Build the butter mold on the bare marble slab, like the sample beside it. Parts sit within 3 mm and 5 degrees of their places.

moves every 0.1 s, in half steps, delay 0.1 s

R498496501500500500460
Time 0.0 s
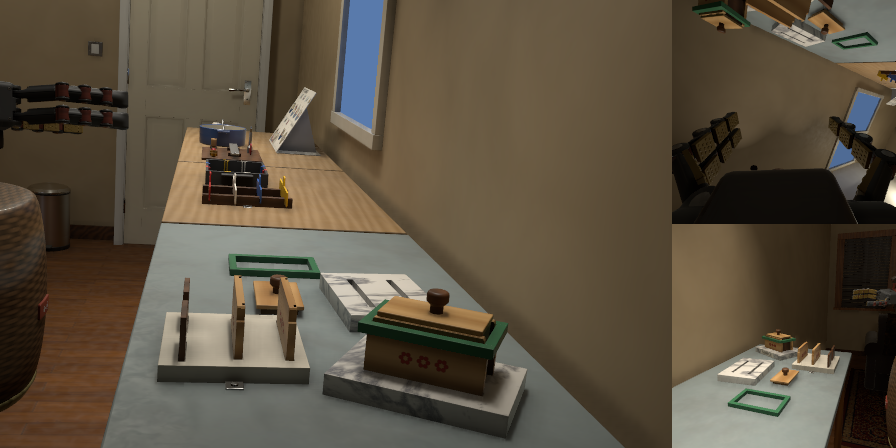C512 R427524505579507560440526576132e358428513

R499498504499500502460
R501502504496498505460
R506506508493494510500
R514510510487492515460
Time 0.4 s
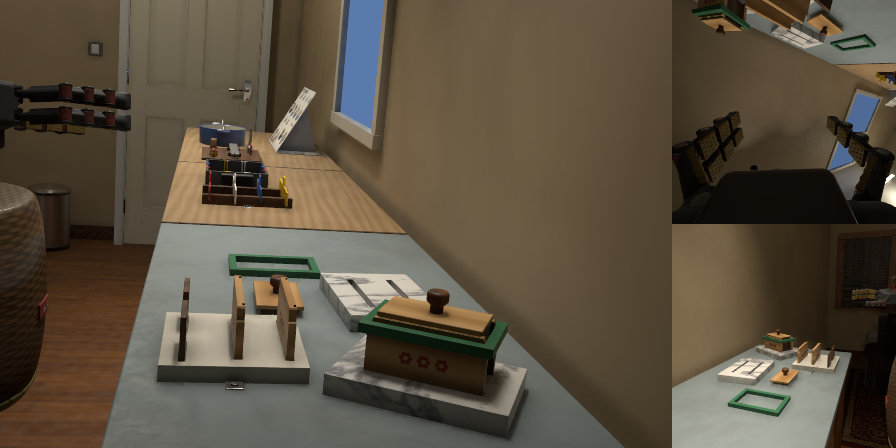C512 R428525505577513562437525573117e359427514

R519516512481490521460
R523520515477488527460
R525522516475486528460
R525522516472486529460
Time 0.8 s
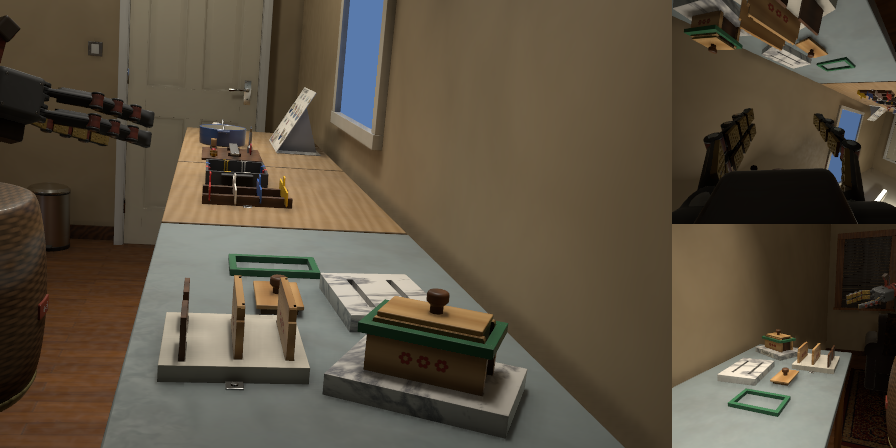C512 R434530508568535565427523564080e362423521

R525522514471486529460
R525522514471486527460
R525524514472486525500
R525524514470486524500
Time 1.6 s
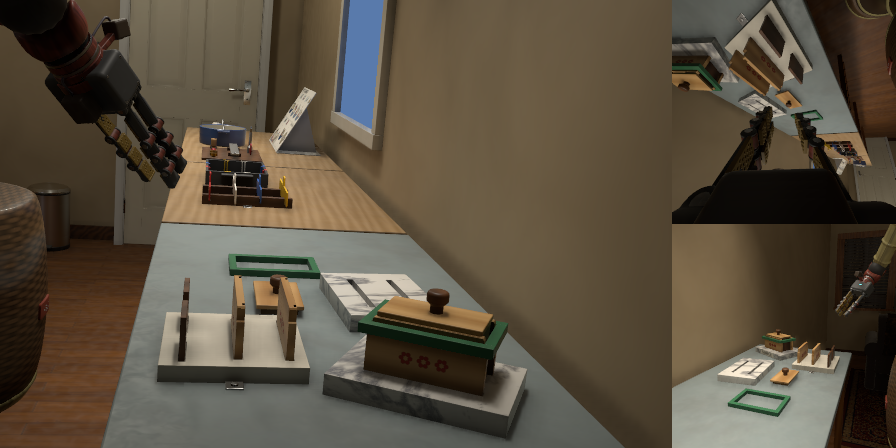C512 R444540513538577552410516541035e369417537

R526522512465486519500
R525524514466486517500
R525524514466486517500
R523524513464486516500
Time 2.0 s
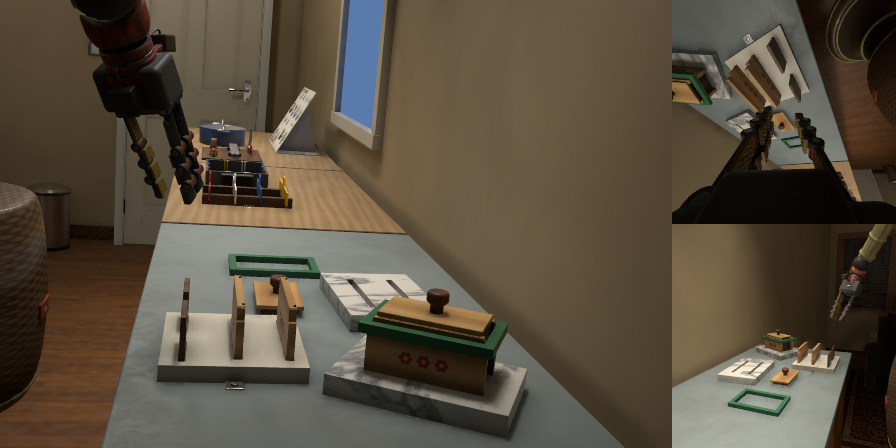C512 R451546515520592533404512526035e373416543

R524524511464486514500
R525524514463486512500
R525526514463486512500
R526524512464484510500
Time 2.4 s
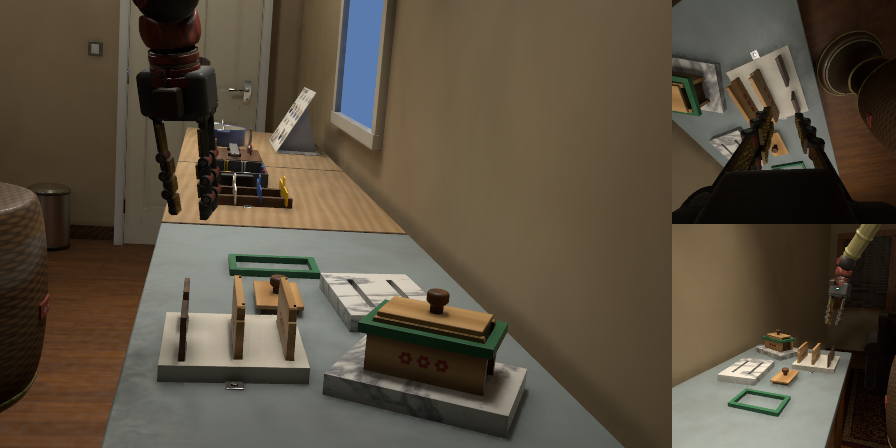C512 R456551517510599513402508516035e378416549

R526524512462484509500
R526524512462486507500
R528526512461486505500
R528526512461486505500
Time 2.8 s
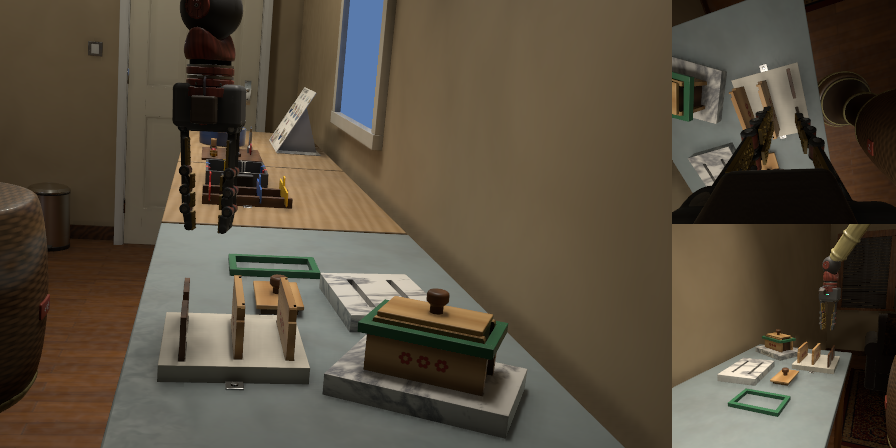C512 R462556519504599488400504504035e385418554

R528526512461486503500
R526528512461486503500
R526532510462486501500
R524532509465486500500
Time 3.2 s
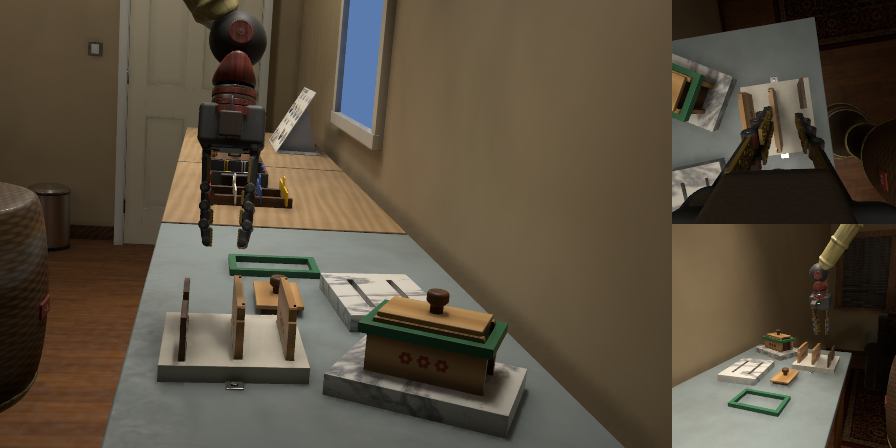C512 R468563522504593463400501494035e394423560

R522530509469486499500
R517530507473490498500
R510530503482494499500
R502524501
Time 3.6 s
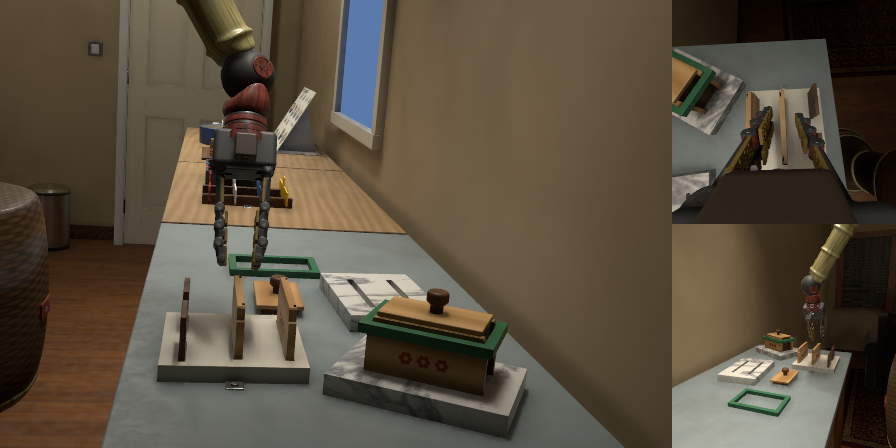C512 R472569524507584447401500486035e402429565

R497514497
hold
hold
hold
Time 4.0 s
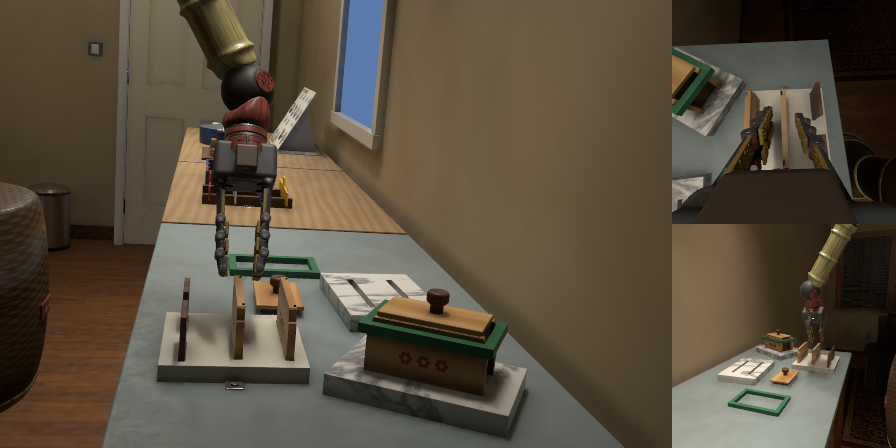C512 R472572523508584446401500486035e403430565

R498498501
hold
hold
R496496499
R496494499
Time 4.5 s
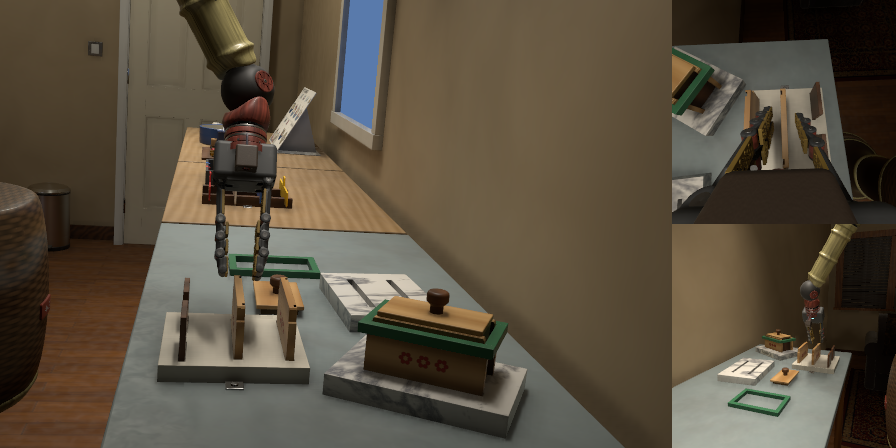C512 R472572523507584446401500486035e403430565

hold
hold
hold
R498508499501500498500
R499520498
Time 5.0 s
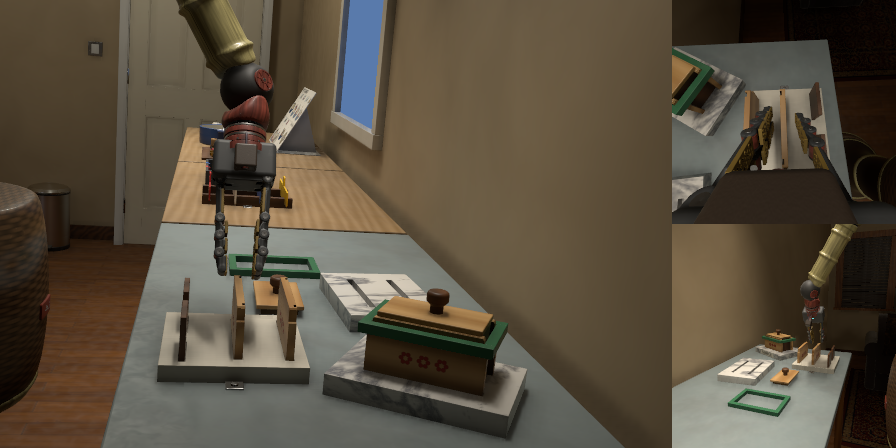C512 R472572523508584446401500486035e403430565

R499540498
R500552500
R500552500
R498544501501500498487
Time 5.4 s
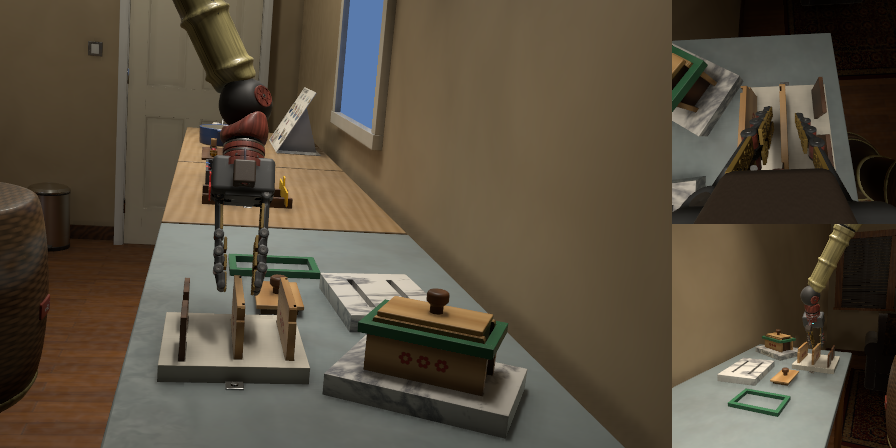C512 R472582523508584447401500486035e409436564

R498528499
R496516501
R498504499
hold
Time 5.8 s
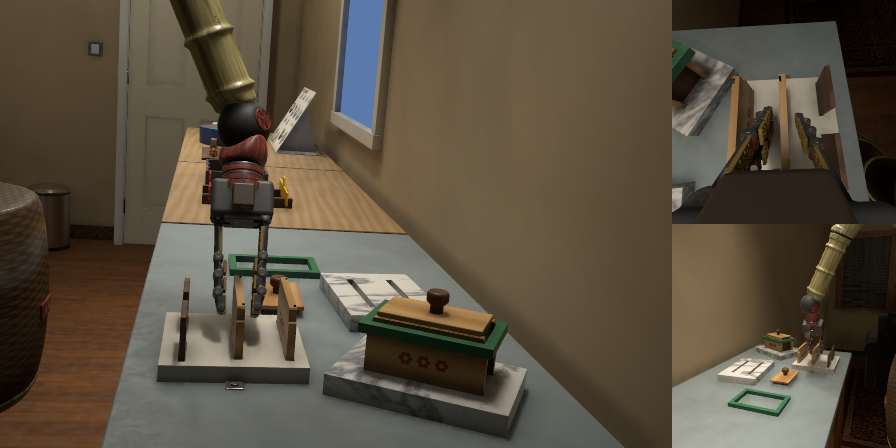C512 R472586523508584447401501487033e411439564

R498498499
R496498499500500500474
hold
hold
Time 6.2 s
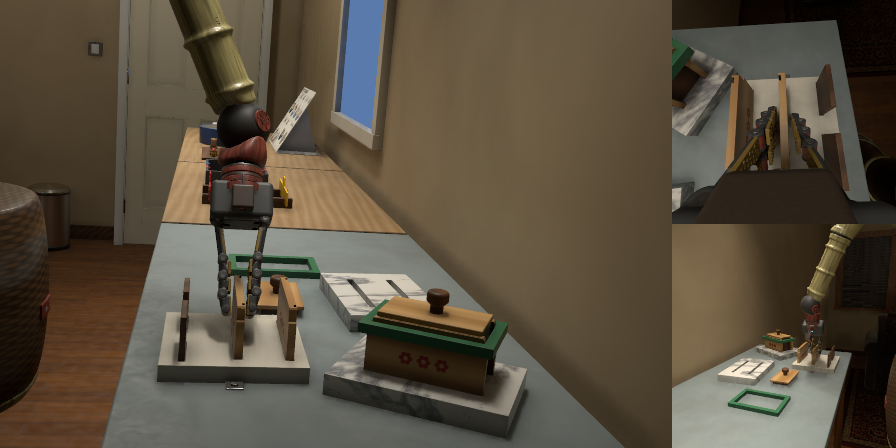C512 R472586523508584447401501486016e411439564

hold
hold
hold
hold
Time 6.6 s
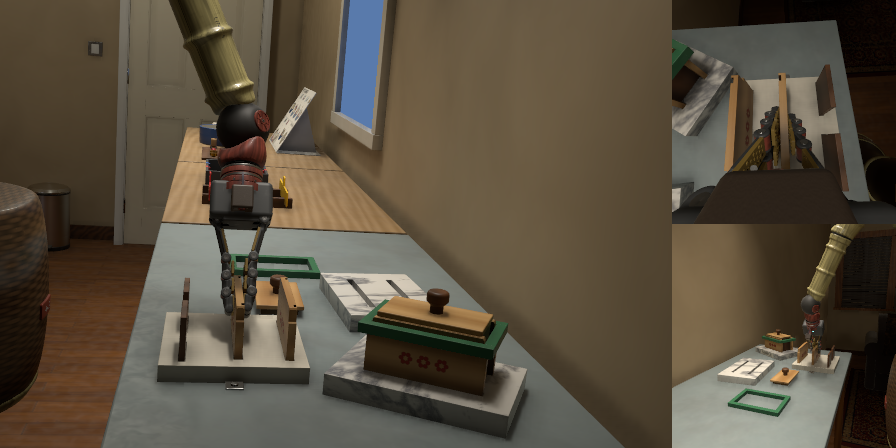C512 R472586523508584447401501486010e411439564

hold
hold
hold
R498486501
R498474501
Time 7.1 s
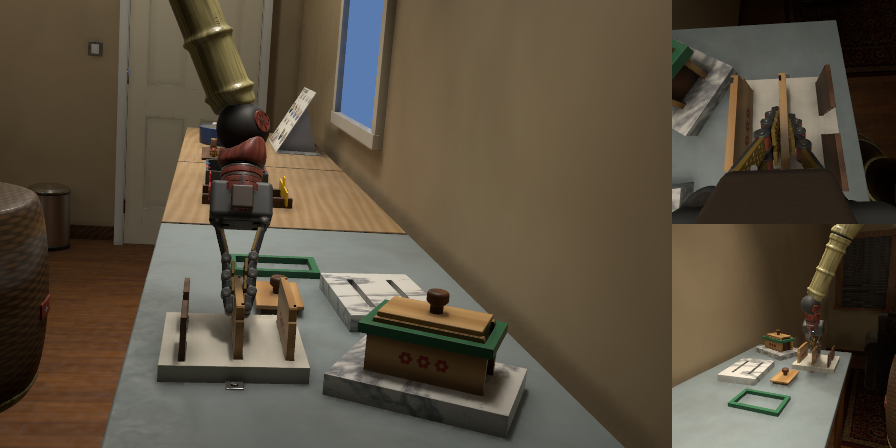C512 R472586523508584447401501486010e411439564

R499450502
R503430503
R511408514500498500500
R519400529
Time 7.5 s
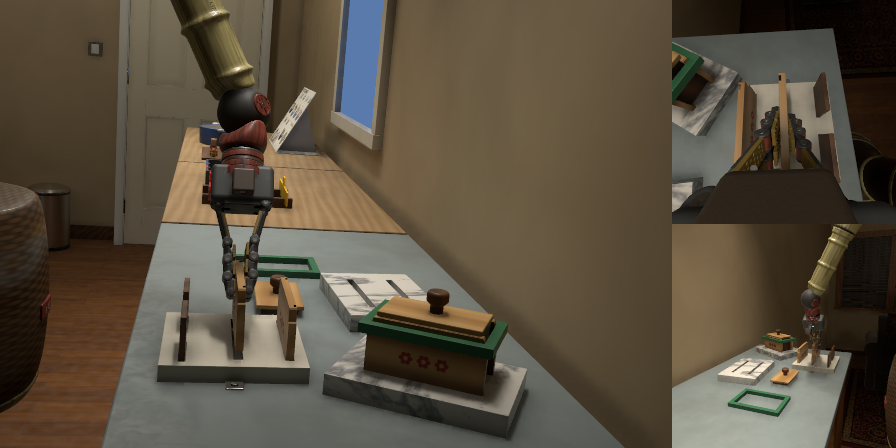C512 R473574524509584447401502486010e404432565

R534406548
R548422564499500502500
R558446578499498502500
R564464586
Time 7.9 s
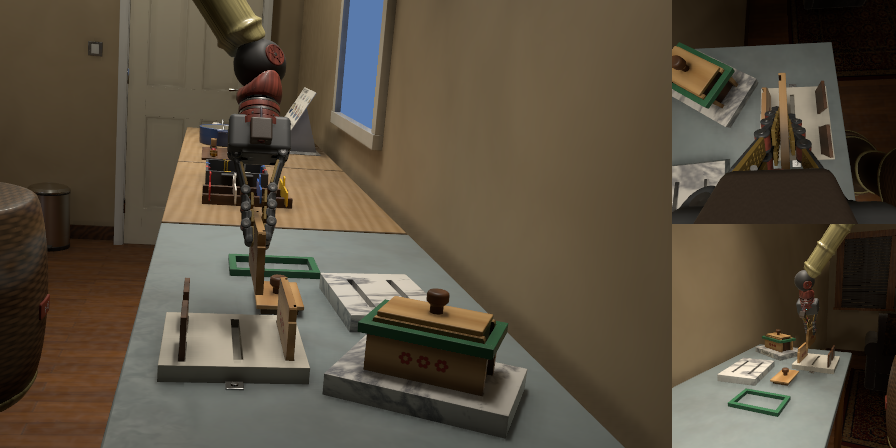C512 R482558536509584447401501485010e400427571

R565482588500496500500
R565494588500496500500
R563508588500496500500
R565514588500496500500
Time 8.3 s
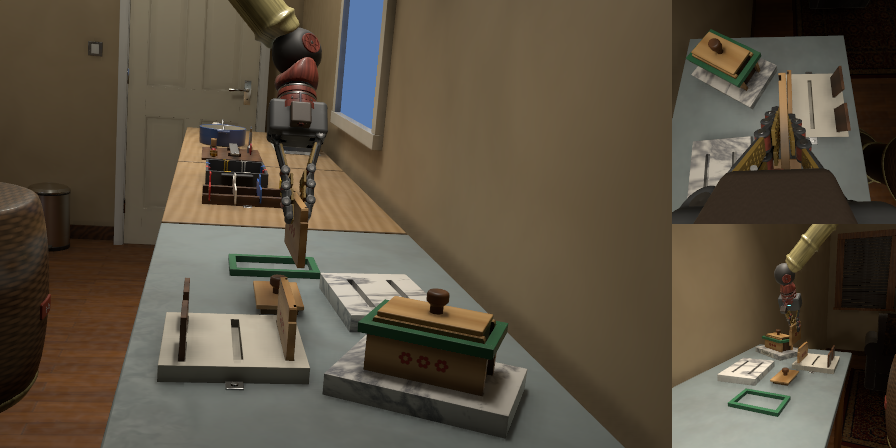C512 R493557552509584447401500483010e408432579

R563524588500496500500
R562528585
R561534583501496498500
R559538580501496498500
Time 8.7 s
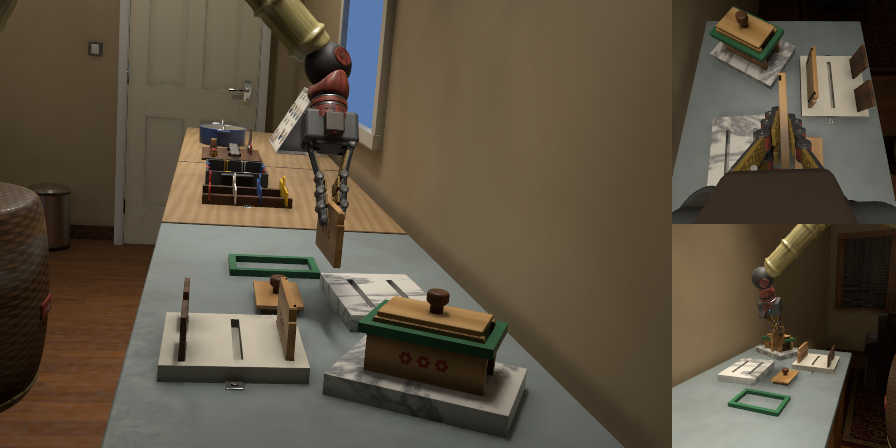C512 R507562570509584446402499481010e419443588

R553544572
R548548564501496498500
R534548546
R521544529
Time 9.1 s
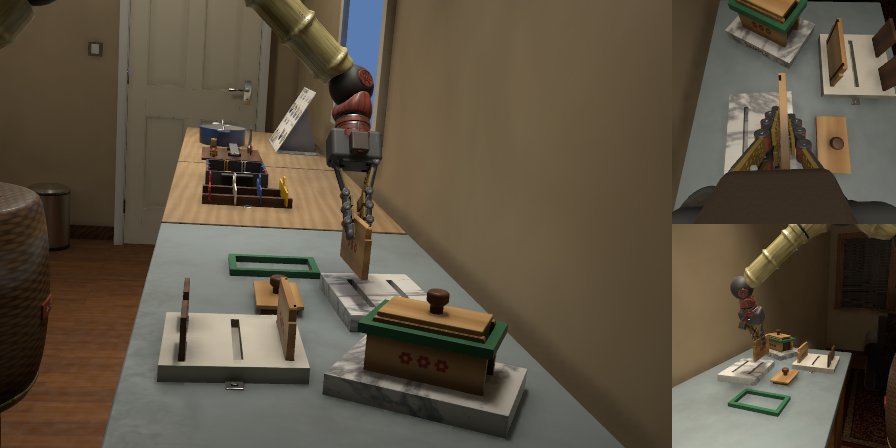C512 R518572584510584446402499479010e428455596

R507532511
R502520501
R499508498502500501500
hold
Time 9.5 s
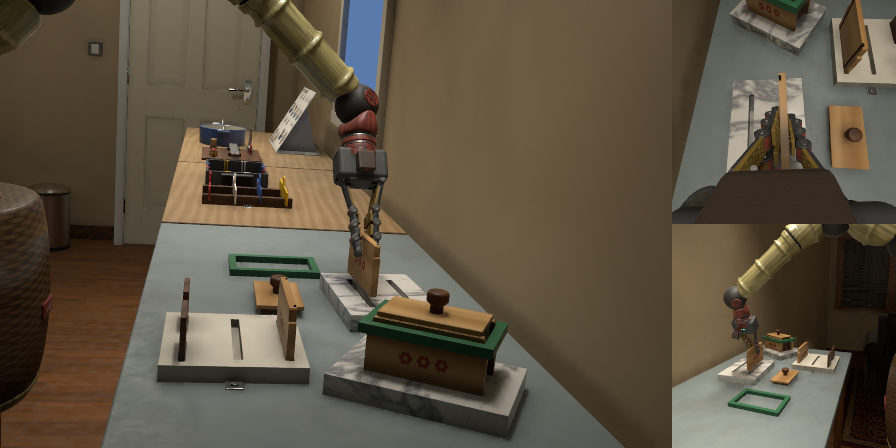C512 R520578587511584446402499479010e430459597

hold
hold
hold
R497494495
R498494493
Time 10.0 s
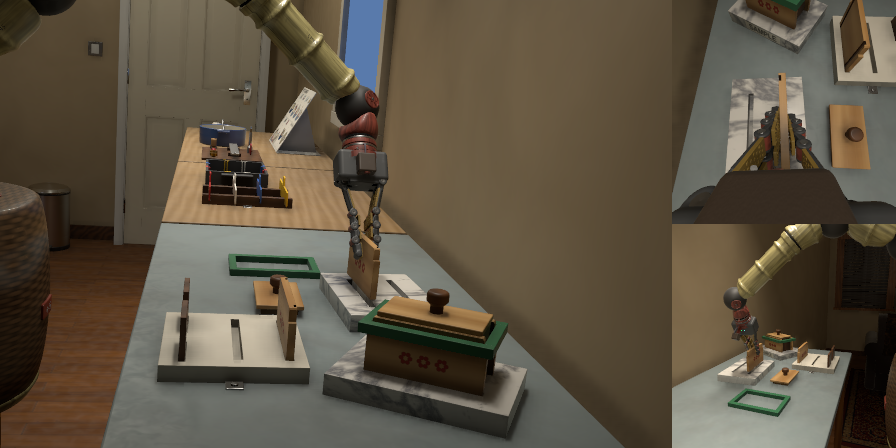C512 R520578587511584447402499479010e430459597

hold
hold
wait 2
R497498497
R497502497501500498500
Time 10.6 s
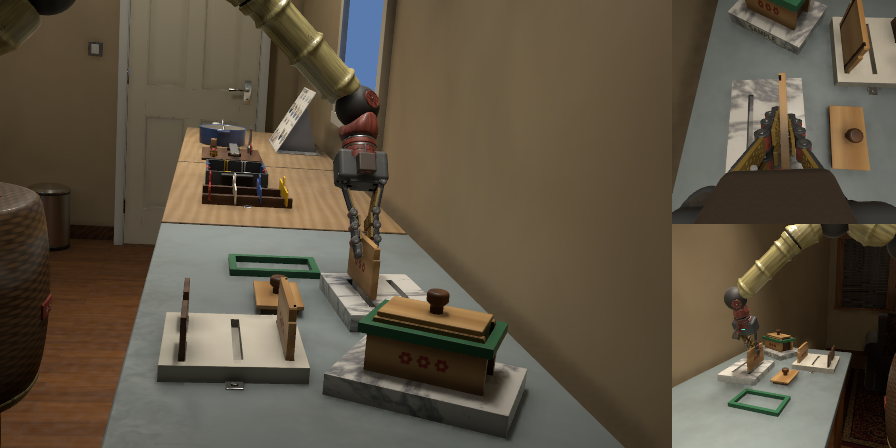C512 R520578587511584447402499479010e430459597

R497504497
R499504498502500499500
R498504499
R499506498
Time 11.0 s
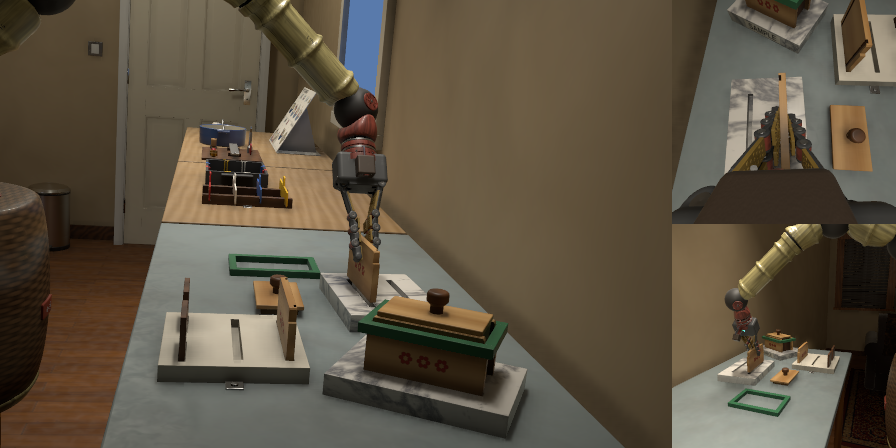C512 R520580587511585448402500479010e430459597

R499508498
R499508498
R496508499
R496508499
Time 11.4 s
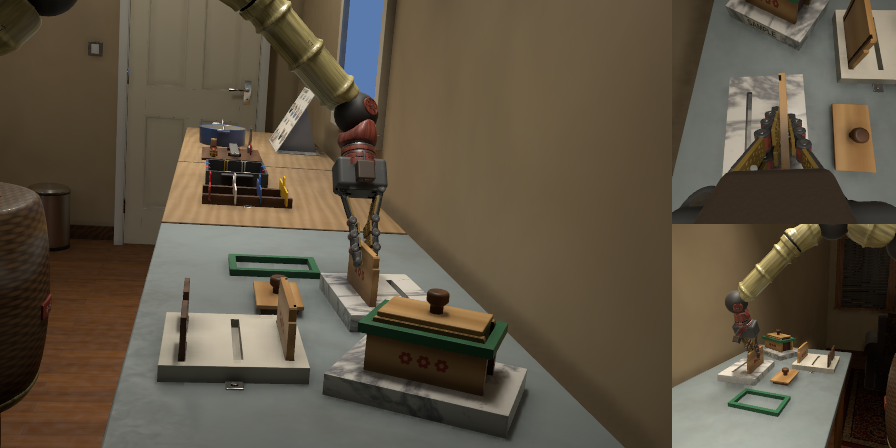C512 R520583587511584448402500479010e431461597

R497508497
R497508497
R497504497
hold
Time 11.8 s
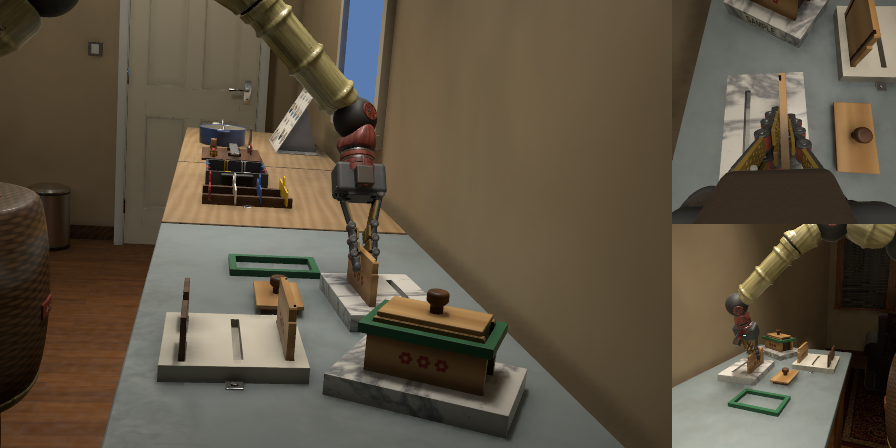C512 R520584587512584448402500479010e432461597

hold
R497500497500500500518
hold
hold
hold
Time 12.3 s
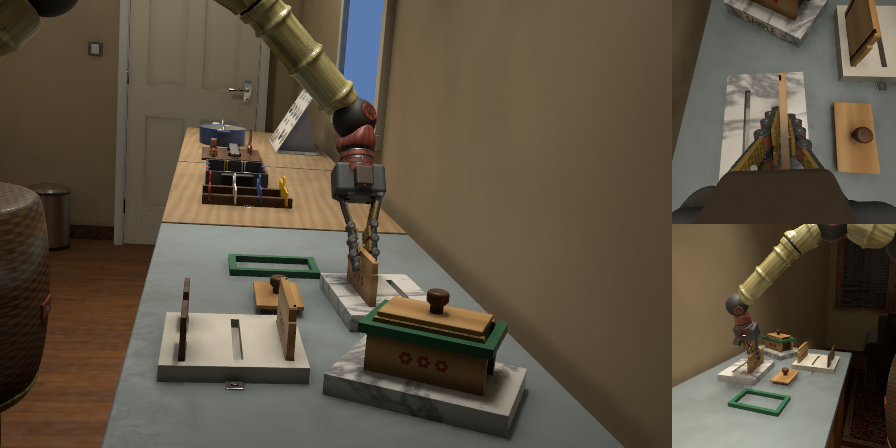C512 R519585586511584448402500479015e432462597

hold
hold
hold
hold
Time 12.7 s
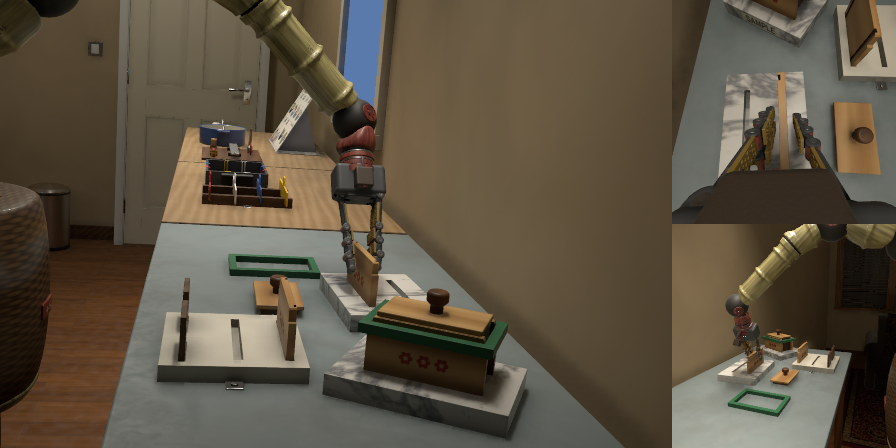C512 R520585586511584448402500479028e432462597

hold
hold
R499486498
R499470498
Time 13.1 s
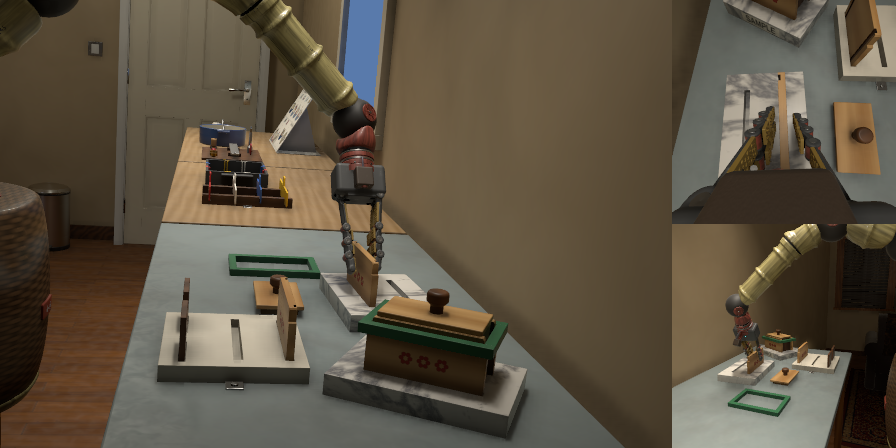C512 R520584586511584448402500479028e431461597

R499444498
R495426494500500500508
R487414475
R475416451
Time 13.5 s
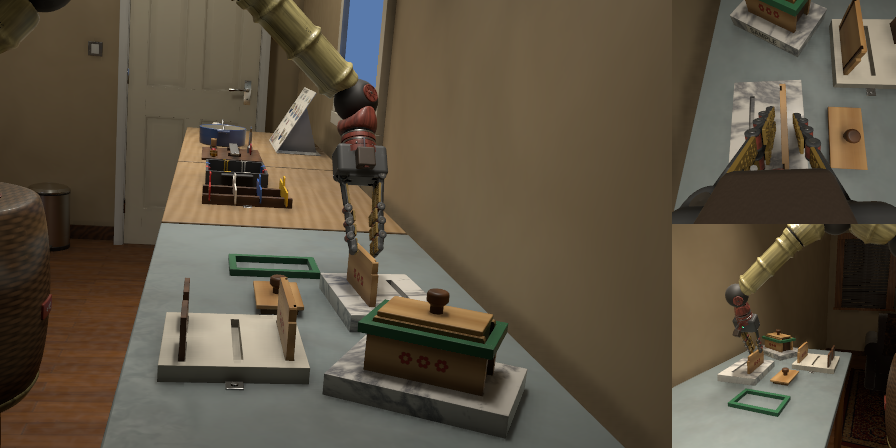C512 R518570584512584448402500479028e427454595

R463432422500502500500
R453450405500504500500
R448472395498506501500
R448482395
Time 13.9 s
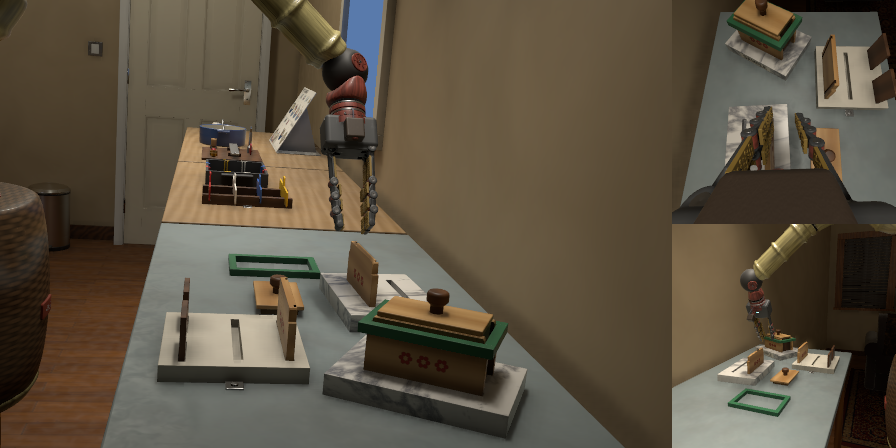C512 R509561565511584447402500481036e419442586

R448494395498504501500
R446498394498504499500
R447506392498504499500
R446510394498504499500
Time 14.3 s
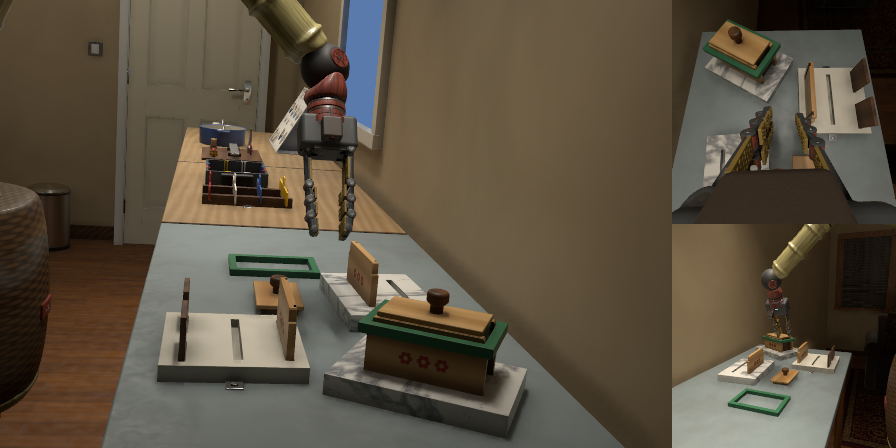C512 R500561547510584446402501483036e412436576

R451518400499504502500
R454524409499504502500
R465530429
R473532450498502499500
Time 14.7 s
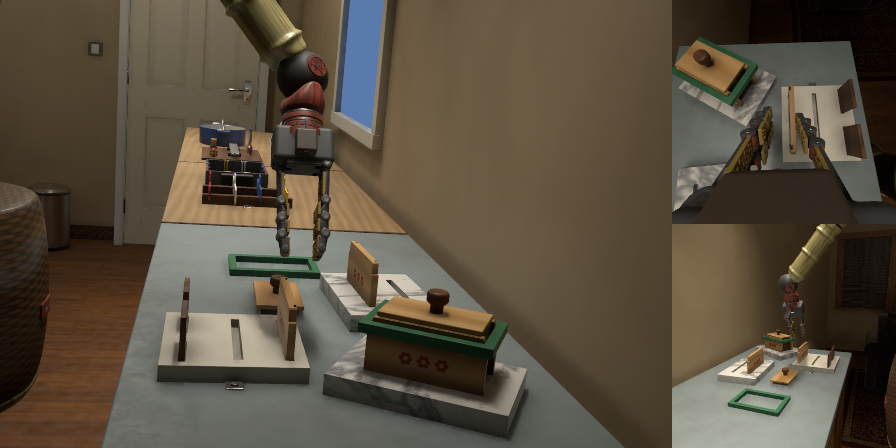C512 R491568527508584446401500485036e410436568

R485528475
R492520491
R498510501
hold
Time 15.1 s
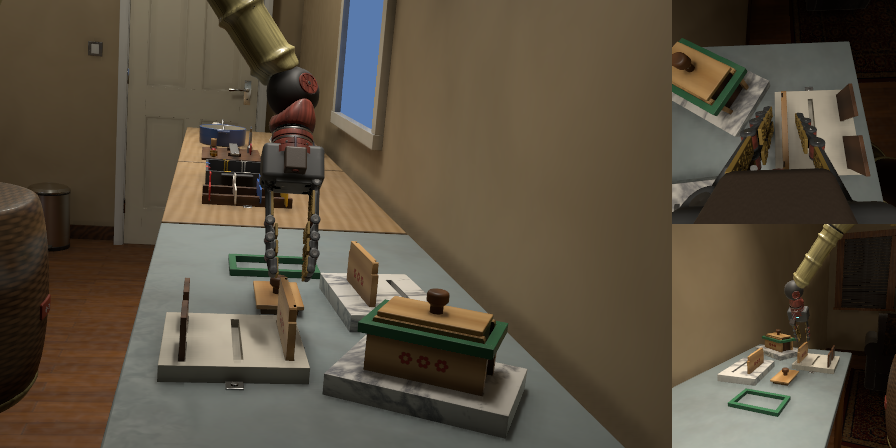C512 R490572525508583445401500486036e412438566

hold
hold
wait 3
R498498501
hold
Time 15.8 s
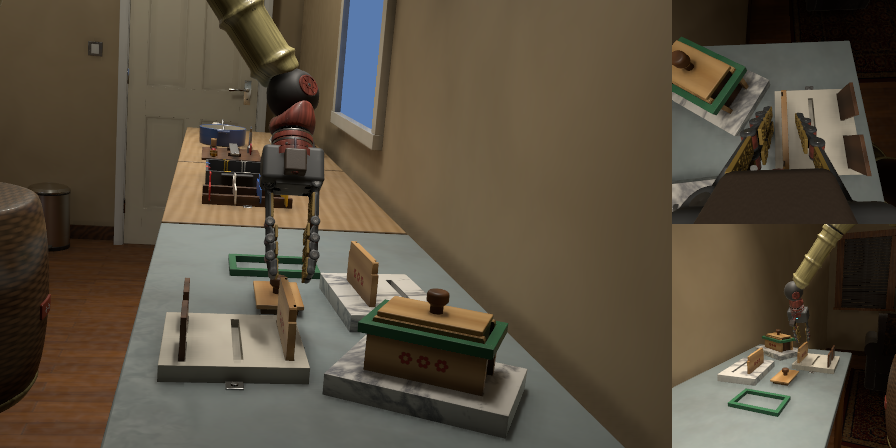C512 R490572525508583445401500486036e412438566

hold
hold
R498506499
R496518499501502498500
R496538499
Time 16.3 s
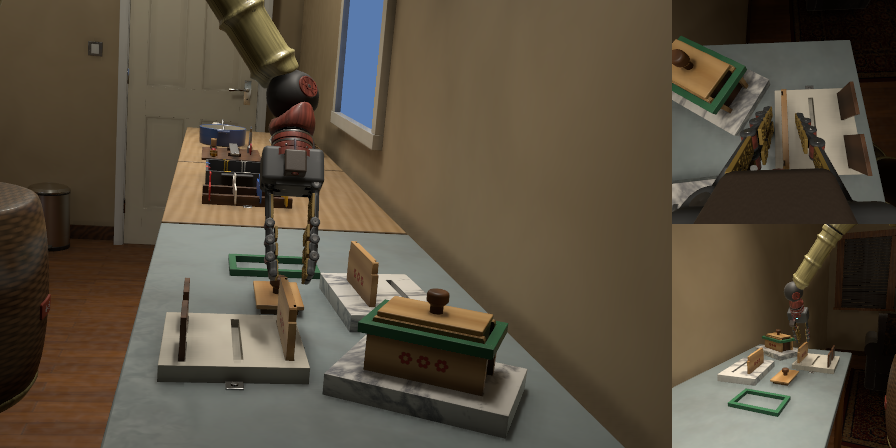C512 R490575526508583445401500486036e413439566

R496550499
R496552499
R498544501500500500487
R498526499
